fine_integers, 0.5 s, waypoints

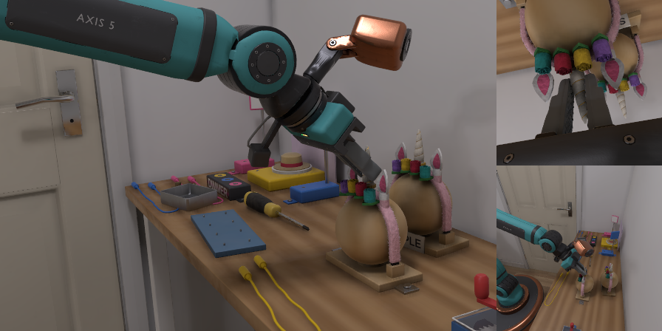R 659 -83 150, 70 -8 -71, 11 99 -1, 14. Base. Camera 130 -716 352, 47 85 -23, 87 -49 -6
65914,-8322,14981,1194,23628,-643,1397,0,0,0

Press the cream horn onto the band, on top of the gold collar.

66230,-8325,14557,1194,23629,-644,0,0,-10,-1
